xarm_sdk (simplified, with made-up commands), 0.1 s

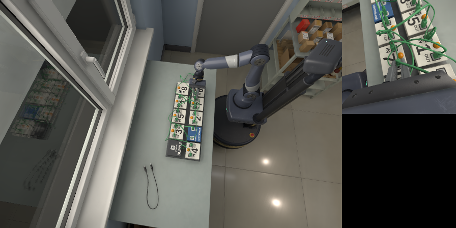R 473 122 862, 0 59 -81, 100 -1 -1, 12. Base. Camera 565 715 1935, 5 -38 -93, -99 -13 -1
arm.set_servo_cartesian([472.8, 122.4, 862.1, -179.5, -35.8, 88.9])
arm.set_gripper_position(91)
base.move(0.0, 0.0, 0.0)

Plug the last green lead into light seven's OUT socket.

arm.set_servo_cartesian([478.2, 125.1, 856.4, -179.6, -35.9, 88.9])
arm.set_gripper_position(2)
